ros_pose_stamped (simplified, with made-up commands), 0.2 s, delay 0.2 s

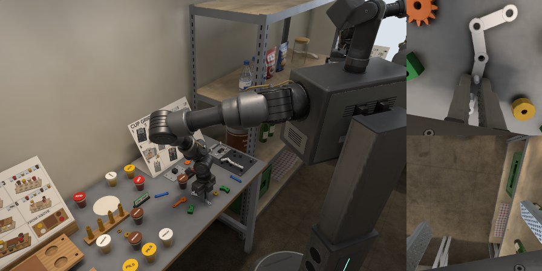R 399 -301 477, 0 0 -100, 63 78 0, 110. L 291 417 13, 0 0 -100, 43 -90 0, 11. Base. Camera -587 713 983, 79 -27 -55, -33 -95 -1
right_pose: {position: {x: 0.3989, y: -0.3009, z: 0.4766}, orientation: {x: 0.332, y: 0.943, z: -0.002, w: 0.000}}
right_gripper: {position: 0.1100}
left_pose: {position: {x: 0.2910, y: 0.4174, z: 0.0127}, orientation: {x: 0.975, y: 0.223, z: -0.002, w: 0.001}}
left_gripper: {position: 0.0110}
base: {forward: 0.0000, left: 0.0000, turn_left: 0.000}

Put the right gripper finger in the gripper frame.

left_pose: {position: {x: 0.2910, y: 0.4174, z: 0.0482}, orientation: {x: 0.975, y: 0.223, z: -0.002, w: 0.002}}
left_gripper: {position: 0.0000}
base: {forward: 0.0001, left: 0.0000, turn_left: 0.000}
